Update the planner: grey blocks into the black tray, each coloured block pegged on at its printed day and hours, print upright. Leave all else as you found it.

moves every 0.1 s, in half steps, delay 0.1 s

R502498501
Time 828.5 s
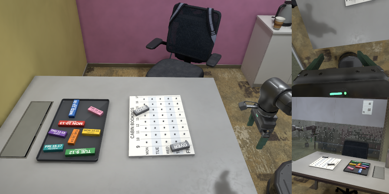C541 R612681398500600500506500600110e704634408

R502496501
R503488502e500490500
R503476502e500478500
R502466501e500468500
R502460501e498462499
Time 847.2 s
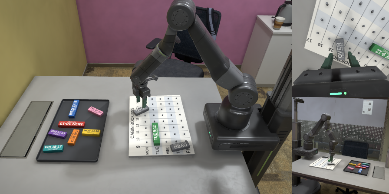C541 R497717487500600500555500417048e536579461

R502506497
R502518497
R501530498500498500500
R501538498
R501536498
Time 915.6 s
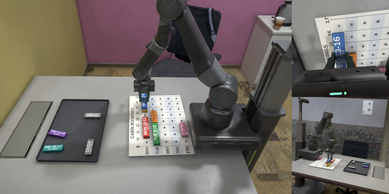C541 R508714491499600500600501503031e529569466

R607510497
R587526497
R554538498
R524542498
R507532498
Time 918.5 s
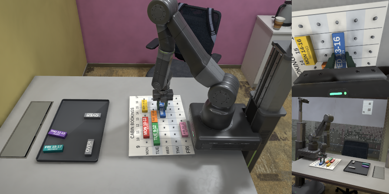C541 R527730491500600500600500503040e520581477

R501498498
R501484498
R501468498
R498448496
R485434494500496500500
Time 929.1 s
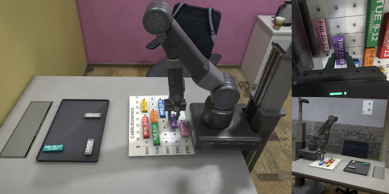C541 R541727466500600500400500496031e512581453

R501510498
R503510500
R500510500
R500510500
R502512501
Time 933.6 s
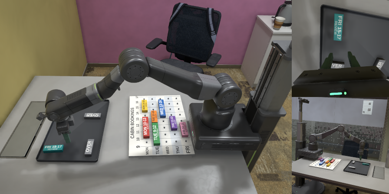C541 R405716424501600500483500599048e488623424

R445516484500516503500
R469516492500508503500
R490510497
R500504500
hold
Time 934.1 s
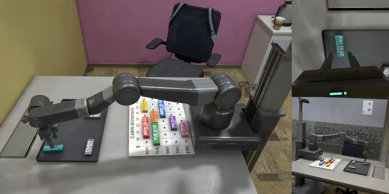C541 R394720421500600500493500600048e484639422

hold
hold
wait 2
R503496502
hold
hold
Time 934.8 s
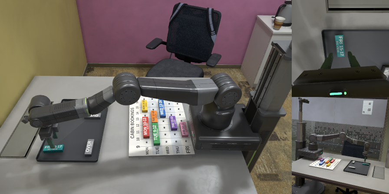C541 R394720421500600500493500600048e484638422

hold
R502510501
R502522501500502500500
R499536502
R499542502
R502540501
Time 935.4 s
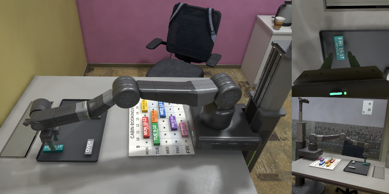C541 R393727421500600500494500600048e483645422

R503530500
R503518500
R502510501500500500473
hold
R503502502
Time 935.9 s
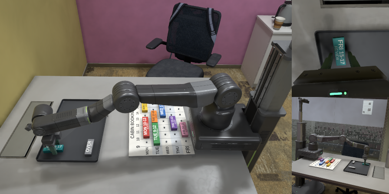C541 R393733421500600500494500600048e483649422

hold
hold
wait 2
R503484500
R504468501
R506444502
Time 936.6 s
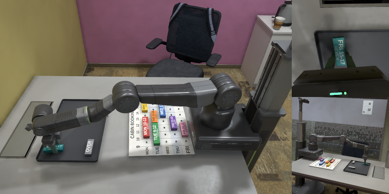C541 R393731421500600500494500600031e483646422

R511430506499496502500
R534428521500490500500
R562440537500484500500
R586464549500478500500
R601488558500472500500
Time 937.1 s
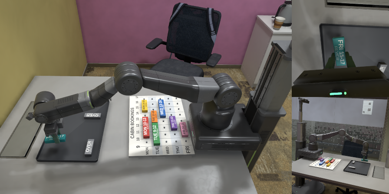C541 R403715427499600500485500599031e490616426

R609500561500470497500
R611498563500470497500
R611498563501470498500
R611500563501470498500
R611500563500472500500
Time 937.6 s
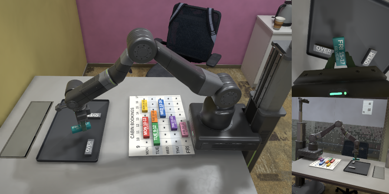C541 R432714444500600500457500590031e502592435

R611500563500472500500
R609498561501470498500
R609498561501470498500
R609498561500470500500
R609500561500470500500
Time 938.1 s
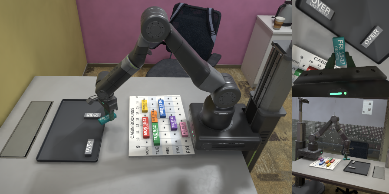C541 R462714461499600500433500575031e514579445

R609500561501470498500
R609498561501470498500
R607498560501470498500
R607500560500470500500
R609500561500470500500
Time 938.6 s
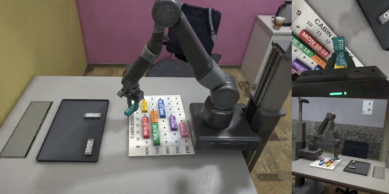C541 R492714478500600500415500552031e524571457

R609498561501470498500
R607498560501470498500
R607498560500470500500
R609500561500470500500
R609500561501470498500
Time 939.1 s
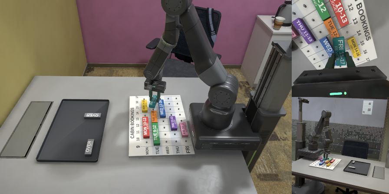C541 R522714495500600499403500526031e536567473

R605500561501472498500
R601502558501472498500
R587514550503476500500
R568528539501480498500
R540540523501488498500
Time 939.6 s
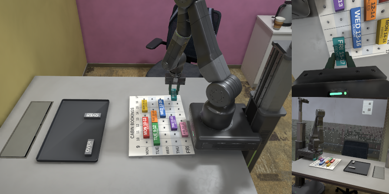C541 R549717510500600500400500501031e547569490

R517542510
R504530501500498500500
R498516499
hold
R501500498
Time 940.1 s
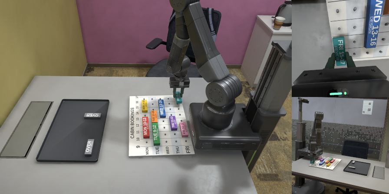C541 R552725513500600500400500497031e543575498

hold
hold
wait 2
R500500497
R498500496
hold
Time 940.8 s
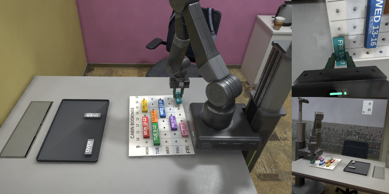C541 R552725512500600500400500497031e543575498

hold
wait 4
R500502500
R498504503
R496506505
R498508503
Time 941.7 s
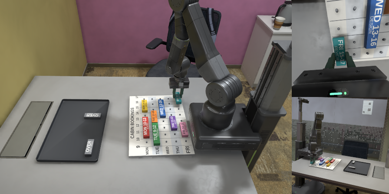C541 R552726513500600499400500497031e542576499

R500508500
R500508497
R500510497
R501510498
R500510500
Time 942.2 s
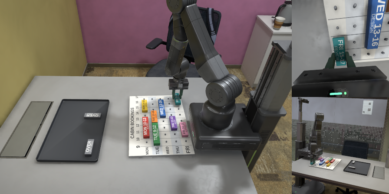C541 R551729513500600500400500497031e540579501

R501510498
R501512498
R500510497
hold
hold
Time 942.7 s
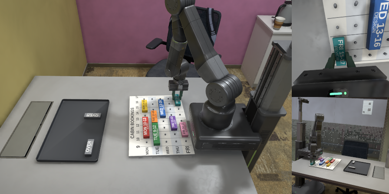C541 R551730513500600500400500497031e540581502

R501502498
R501500498500500500511
hold
hold
hold
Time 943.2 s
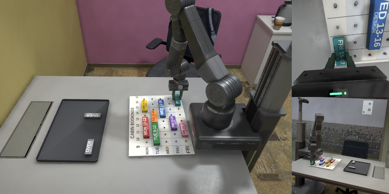C541 R551730513500600500400500497032e540580502

hold
hold
R500496497
R500484497
R501468498
R501440498
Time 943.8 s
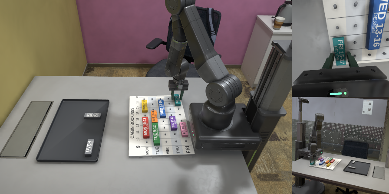C541 R551728513500600500400500497042e542577499

R501416498
R501402498
R501400498
R501414498
R500434500
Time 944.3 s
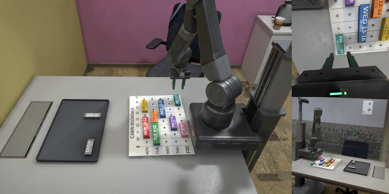C541 R551704513500600500400500497042e560558478

R500458500
R500480500
R498494499
hold
hold
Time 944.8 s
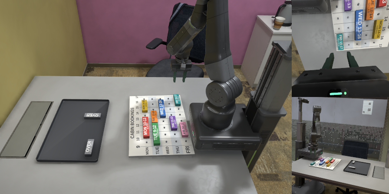C541 R551696513500600500400500497042e564556473

R501500498
hold
hold
hold
hold
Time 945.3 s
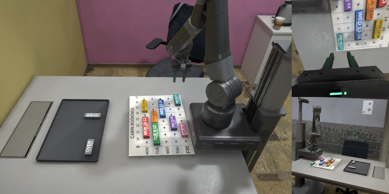C541 R551696513500600500400500497042e564556473

hold
hold
hold
hold
hold
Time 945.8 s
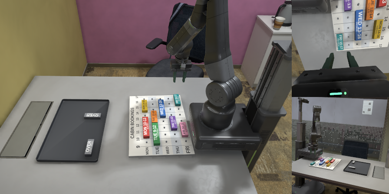C541 R551696513500600500400500497042e564556473

done
